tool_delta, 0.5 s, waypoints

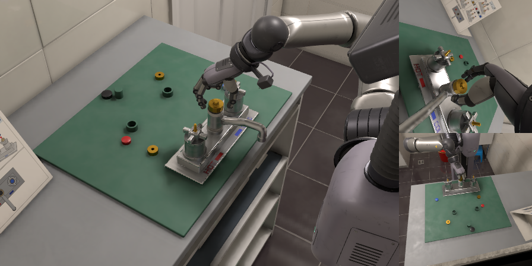R 46 692 779, 1 100 0, -100 1 10, 44, tips 12 11 104, 20 67 105, 5 67 105, -8 34 55. Camera 815, 1 71 70, 100 -1 0

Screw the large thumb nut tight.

R499501500500499368500t500500500i500500500m500500500r500500500
